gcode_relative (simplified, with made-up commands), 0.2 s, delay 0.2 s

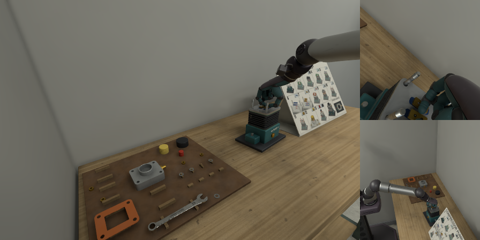R 604 -339 151, 0 -4 -100, 100 7 0, 3, tips 18 34 106, 18 57 108, 6 45 63, -10 43 55, -22 42 51. Base. Camera 177 278 417, 82 -41 -40, -48 -87 -9

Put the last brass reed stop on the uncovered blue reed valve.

G91 G1 X0.0 Y0.0 Z0.0 A0.0 B0.0 C0.0 S10.1
M100 (thumb) 0.0 -1.9 -0.1
M100 (index) -1.0 5.2 0.1
